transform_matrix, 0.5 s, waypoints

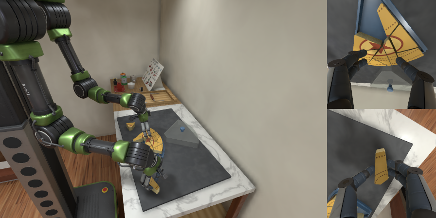R 440 -381 946, 0 0 -100, -87 -49 0, 23, tips 0 -21 145, 12 18 146, -12 20 146. L 494 -68 980, 21 -18 -96, 24 96 -12, 65, tips 0 42 145, 12 -40 147, -12 -40 146. Base. Camera 323 -819 1585, 28 82 -50, 95 -31 4
right matrix: 0.486 -0.874 0.001 0.440 -0.874 -0.486 0.002 -0.381 -0.002 -0.002 -1.000 0.946; gripper: 0.023; thumb: 0.000 -0.021 0.145; index: 0.012 0.018 0.146; middle: -0.012 0.020 0.146
left matrix: -0.949 0.236 0.212 0.494 0.200 0.964 -0.176 -0.068 -0.246 -0.124 -0.961 0.980; gripper: 0.065; thumb: 0.000 0.042 0.145; index: 0.012 -0.040 0.147; middle: -0.012 -0.040 0.146
base: 0.000 0.000 0.000

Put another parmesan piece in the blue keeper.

right matrix: 0.648 -0.762 -0.002 0.429 -0.762 -0.648 0.003 -0.248 -0.003 -0.001 -1.000 0.978; gripper: 0.009; thumb: 0.000 -0.013 0.142; index: 0.012 0.011 0.144; middle: -0.012 0.012 0.144
left matrix: -0.651 -0.622 0.435 0.467 -0.751 0.611 -0.250 -0.010 -0.110 -0.490 -0.865 0.983; thumb: 0.000 0.041 0.145
